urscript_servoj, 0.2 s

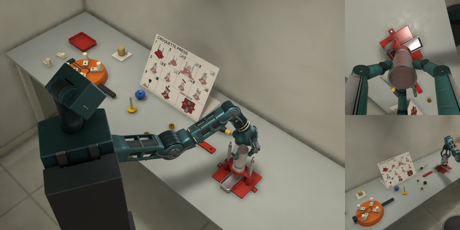R joints 82 60 54 -23 -82 -146, 120 -621 191, 0 1 -100, 49 87 1, 49, tips 0 -33 152, 28 16 152, -29 17 152. Torso joints 632. Base. Camera -801 -72 1537, 66 -18 -73, -28 -96 -1
servoj([1.4393, 1.0463, 0.9508, -0.3984, -1.4279, -2.5559])
rq_move(170)
set_thumb([0.000, -0.033, 0.152])
set_index([0.028, 0.016, 0.152])
set_middle([-0.029, 0.017, 0.152])
set_torso([0.632])
set_base([0.000, 0.000, 0.0000])

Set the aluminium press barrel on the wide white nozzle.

servoj([1.4379, 1.0325, 0.9623, -0.3999, -1.4198, -2.5525])
rq_move(196)
set_thumb([0.000, -0.015, 0.146])
set_index([0.006, 0.004, 0.142])
set_middle([-0.006, 0.004, 0.143])
